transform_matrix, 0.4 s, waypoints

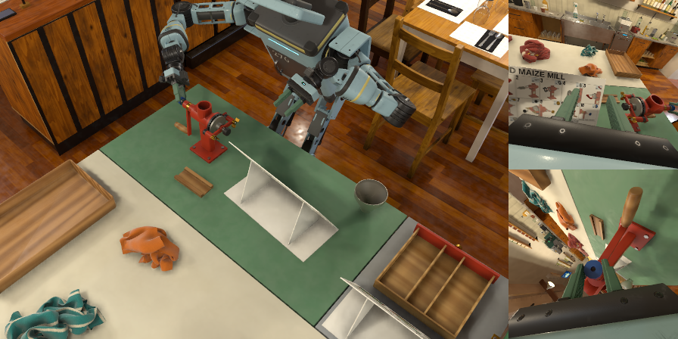R 601 -165 191, 50 75 -42, -64 -1 -77, 31. L 506 286 366, 90 -17 -40, -19 -98 1, 50. Base. Camera 1479 1058 1501, -47 -44 -76, -68 73 0
right matrix: 0.583 -0.638 0.503 0.601 -0.658 -0.008 0.753 -0.165 -0.476 -0.770 -0.425 0.191; gripper: 0.031
left matrix: 0.394 -0.186 0.900 0.506 -0.068 -0.983 -0.173 0.286 0.916 0.006 -0.400 0.366; gripper: 0.050
base: 0.000 0.000 0.000

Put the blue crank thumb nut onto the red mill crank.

right matrix: 0.583 -0.638 0.503 0.601 -0.658 -0.008 0.753 -0.159 -0.476 -0.770 -0.424 0.191; gripper: 0.000
